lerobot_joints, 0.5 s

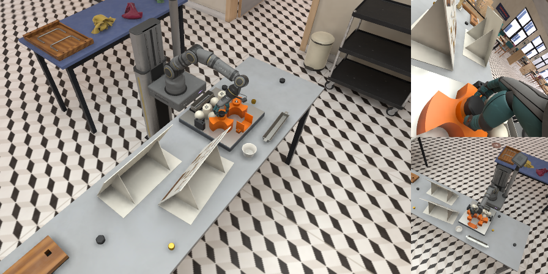R joints 3 37 5 66 -33 98 125, 507 -101 135, 0 0 -100, -54 -84 0, 37, tips 14 15 105, 21 65 106, 5 64 105. Torso joints 470. Base. Camera 1196 -1126 1334, -41 52 -75, 78 62 1
{"j1.pos": 3.4, "j2.pos": 37.0, "j3.pos": 4.6, "j4.pos": 66.3, "j5.pos": -33.4, "j6.pos": 98.4, "j7.pos": 125.3, "grip.pos": 46, "thumb_x.pos": 14.0, "thumb_y.pos": 15.1, "thumb_z.pos": 104.6, "index_x.pos": 20.8, "index_y.pos": 64.6, "index_z.pos": 105.5, "middle_x.pos": 5.2, "middle_y.pos": 64.2, "middle_z.pos": 105.1, "t1.pos": 470.2, "forward.pos": 0.0, "left.pos": 0.0, "turn_left.pos": 0.0}

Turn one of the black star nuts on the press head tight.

{"j1.pos": 8.8, "j2.pos": 14.8, "j3.pos": 9.1, "j4.pos": 98.9, "j5.pos": -43.7, "j6.pos": 59.4, "j7.pos": 89.5, "grip.pos": 54, "thumb_x.pos": 13.0, "thumb_y.pos": 11.1, "thumb_z.pos": 104.6, "index_x.pos": 19.8, "index_y.pos": 68.0, "index_z.pos": 105.5, "middle_x.pos": 5.2, "middle_y.pos": 67.5, "middle_z.pos": 105.1, "t1.pos": 470.2, "forward.pos": 0.1, "left.pos": -0.2, "turn_left.pos": 0.0}
